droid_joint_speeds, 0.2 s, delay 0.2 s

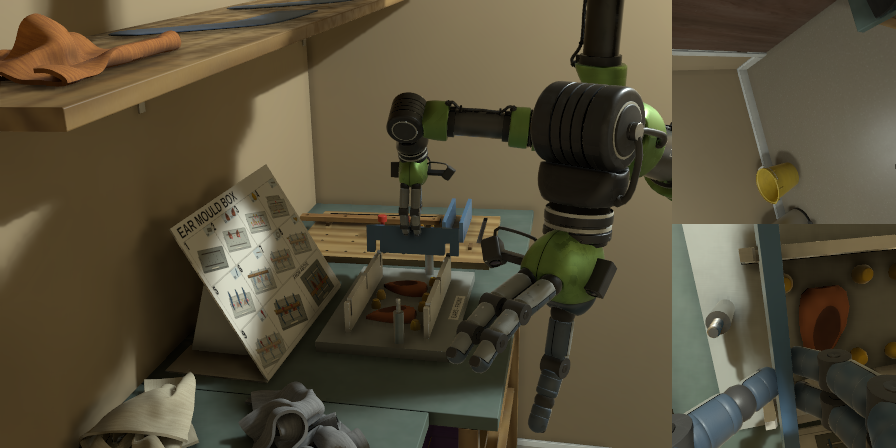R joints 33 -6 101 -31 -95 -90, 356 -434 135, 10 13 -99, 56 81 17, 2, tips 0 -10 144, 12 9 147, -12 10 147. L joints 25 29 82 0 -105 0, 683 497 325, 66 30 -69, -63 -29 -72, 126, tips 0 75 145, 12 -74 147, -12 -74 147. Torso joints 809. Base. Camera 1018 1059 690, -30 -90 -31, -94 33 -5

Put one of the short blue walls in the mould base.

[-0.01, 0.01, -0.08, -0.01, 0.05, 0.05, 1.00, 0.000, 0.000, 0.000, 0.000, -0.005, -0.005, 0.000, 0.000, 0.000, 0.00, 0.00, 0.00, 0.00, 0.00, 0.00, 0.00, 0.000, 0.000, 0.000, 0.000, 0.000, 0.000, 0.000, 0.000, 0.000, 0.000, 0.000, 0.000, 0.00]
